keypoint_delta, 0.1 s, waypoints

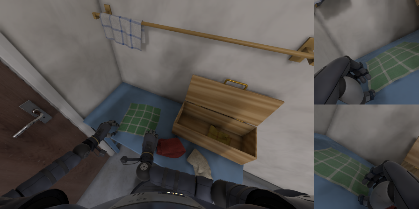R -58 687 284, -6 83 56, 22 -53 82, 22, tips 15 28 124, 21 65 125, 4 65 125, -12 66 121, -28 68 109. L -255 686 337, 34 83 44, -22 53 -82, 23, tips 15 -28 124, 21 -66 125, 4 -66 125, -13 -65 121, -27 -68 110. Base. Head 0 52. Camera 719, 0 79 61, 100 0 0

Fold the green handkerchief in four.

R497498496500502496502497504t500500500i500500500r500500500l501500500 L499498494501498506498503498t500500500i499499500m500500500r500500500l500500500 B500500501
